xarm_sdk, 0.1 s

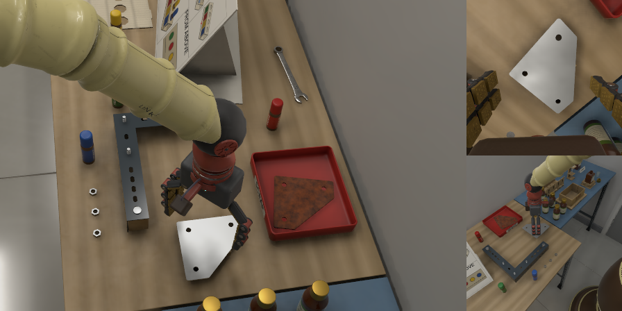R 571 312 68, 1 1 -100, 93 -36 0, 122. Camera 634 -288 1079, -4 60 -80, 97 20 11
arm.set_servo_cartesian([570.6, 311.6, 67.6, 179.8, -0.6, 69.0])
arm.set_gripper_position(786)

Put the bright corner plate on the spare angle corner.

arm.set_servo_cartesian([566.9, 310.1, 49.9, 179.9, -0.5, 68.5])
